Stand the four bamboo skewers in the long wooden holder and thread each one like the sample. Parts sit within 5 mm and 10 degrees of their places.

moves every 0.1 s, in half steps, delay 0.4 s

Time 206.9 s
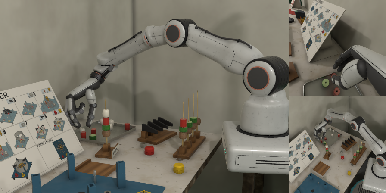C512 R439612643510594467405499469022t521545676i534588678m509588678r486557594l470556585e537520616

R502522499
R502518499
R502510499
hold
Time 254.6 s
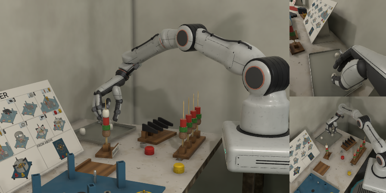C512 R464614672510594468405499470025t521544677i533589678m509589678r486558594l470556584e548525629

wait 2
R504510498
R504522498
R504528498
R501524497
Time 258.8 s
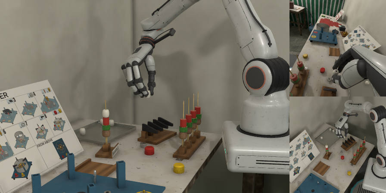C512 R506575626522595478430500428017t521547677i534584678m509585678r486558587l470557579e571475597

R572490421498472496500
R570494425497474499500
R556500438497480499500
R541502457497486499500
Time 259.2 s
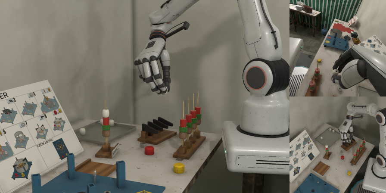C512 R522569609525595483445500417017t521547677i534584678m509585678r486558587l470557579e581467583

R521502479496492497500
hold
hold
hold
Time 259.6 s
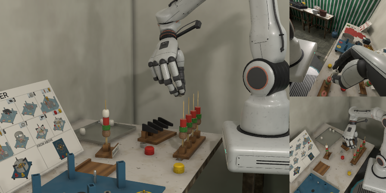C512 R535568595527595488460500408017t521547677i534584678m509585678r486558587l470557579e590463571

hold
hold
R500500500
Rt502504499r500500499l500500499
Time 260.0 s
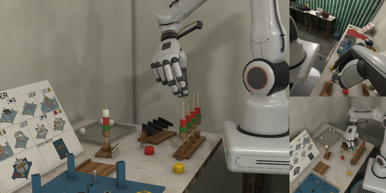C512 R537569594529595488462500407017t521547677i534584678m509585678r486558587l470557579e591463570

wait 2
R501508502
R500516504
R499518503
R500512500
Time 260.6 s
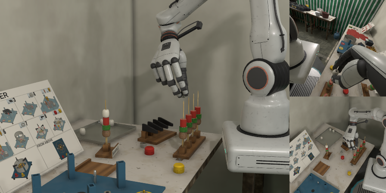C512 R537569594529595488462499407017t522546677i534585679m509585678r486558586l470557578e591463570

R500506500
hold
hold
hold
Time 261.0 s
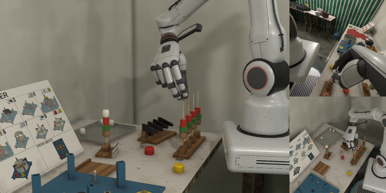C512 R536571594529595487462499408017t522547677i534585679m509585678r486558586l469557578e590463571

R502522499
R502546499
R502560499
R500560500
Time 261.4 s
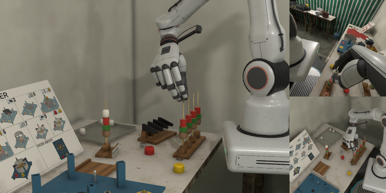C512 R536572594529595488462499408017t522547677i534585679m509585678r486558586l469557578e589463572

R500546500
R500528500t500503499
R502512499t500501500i500499500m500499500
Rt500499500i500501500m500501500
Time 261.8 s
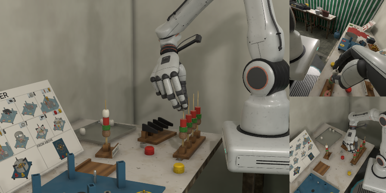C512 R536582594529595487462499408017t522547677i534585679m509585678r486558586l469557578e586464575

Rt500499500i500502500m500502500
Rt500498500i500502500m500503500
Rt500497500i500503500m500503500
Rt500498500i500504500m500503500r500500501l500500501
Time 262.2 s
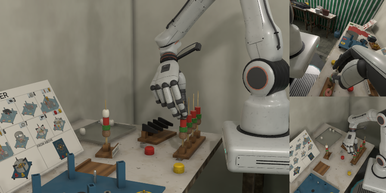C512 R536588594529595487462499408018t522546677i534585679m509585678r486558586l469557578e583465579

Rt499500500i500503500r500500503l500500502
Rt500501500r500501504l501498504
Ri500500499r500500503l501498504
Rm500499500r500500503l501499504
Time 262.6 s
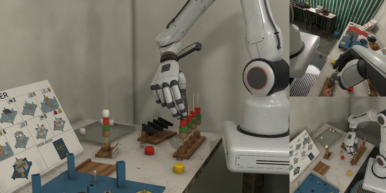C512 R536588594529595488462500408024t522543677i534588679m509588678r486558586l469557578e583465578

Ri500499500r500500503
Rr500500503
R500494500r500499502
R500472500
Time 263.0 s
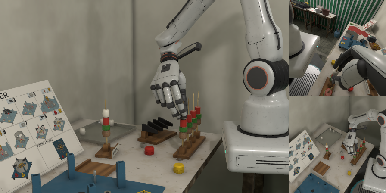C512 R536588594529595488462500408025t522544677i534590678m509590678r486558590l470555582e583465578

R500446500
R495418503500502500500
R485412510502504499500
R453440530501510497500
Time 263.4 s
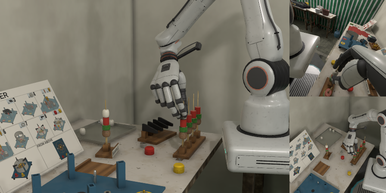C512 R536587594529595488462499407024t522544677i534589678m509589678r486558594l470555584e583465578

R424484549500516496500
R409516559500516496500
R407528560499514498500
R408534557500514500500
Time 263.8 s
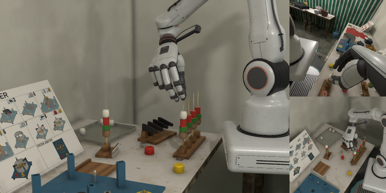C512 R534571596528595489460501408024t522544677i534589678m509589678r486557594l470555584e589463572

R410538556502516499500
R410538556504520498500
R410538556504526500500
R410536556504528500500
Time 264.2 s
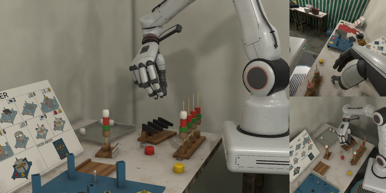C512 R515573608529594484450501413024t522544677i534589678m509589678r486557594l470555584e577468584

R412536556504530500500
R411538554505532502500
R412540556505534502500
R413540555504532503500
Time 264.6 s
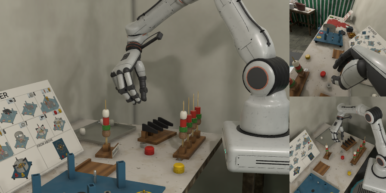C512 R495581620529594481437503422024t522544677i534589678m509589678r486557594l470555584e563478596

R412540556504534503500
R411542554502534504500
R412542553503534505500
R412546553504534507500
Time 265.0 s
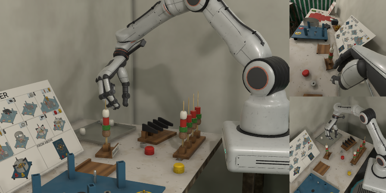C512 R476589632525594476421505439024t522544677i534589678m509589678r486557594l470555584e553489606

R416544551502534508500
R420550549502534508500
R425554547502534508500
R446550531501526506500
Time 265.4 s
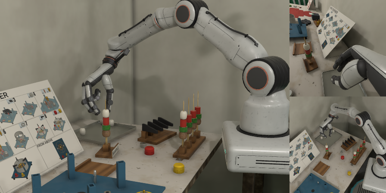C512 R456598644518594470409505460024t522544677i534589678m509589678r486557594l470555584e545503613

R469540518501516506500
R486524507
R496508502
hold
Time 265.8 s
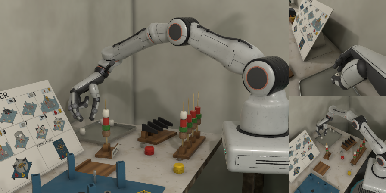C512 R440609654508594466402502482024t522544677i534589678m509589678r486557594l470555584e539519618

hold
R501512497
R501526497
R501530497
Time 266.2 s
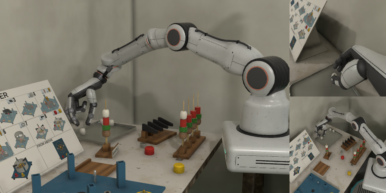C512 R436613656504594466401500486024t522544677i534589678m509589678r486557594l470555584e538524620

R502524499
R502520499
R502520499
R502510499
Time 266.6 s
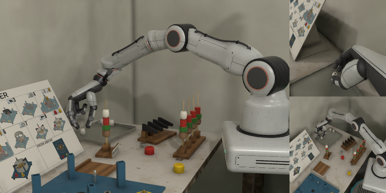C512 R436617656504594467401500487024t522544677i534589678m509589678r486557594l470555584e538525620

hold
Rm499501500
Rt500503500i500496500m499497500
R501500497t500505500i500494500m500495500
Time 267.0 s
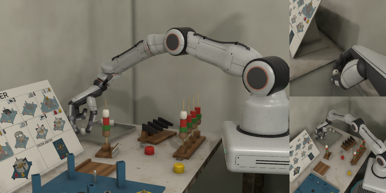C512 R436622656504594467401499487024t522544677i534589678m509588678r486557594l470555584e537528620

Ri500493500
Rt499502500i500493500m500495500
Rt500503499i499498499m500499500
Rt500505498i499498498m500499499r500500497l500501497
Rm500500499r500500496
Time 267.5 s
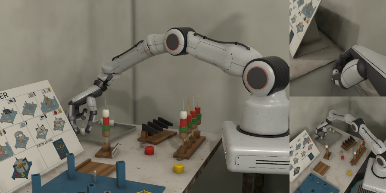C512 R436622656504594467401499487019t522546677i534586679m509586678r486557594l470555584e537528620

Rt501505499r500500496l501500496
Rr500500496l500501497
hold
Rt501504499r499501497l500501498
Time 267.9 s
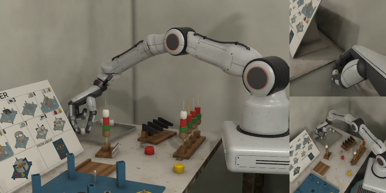C512 R436622656504594467401499487016t521546677i534584678m509584678r486557593l470556584e537528620

R502496499
R502474499
R505450497
R520428490501494502500
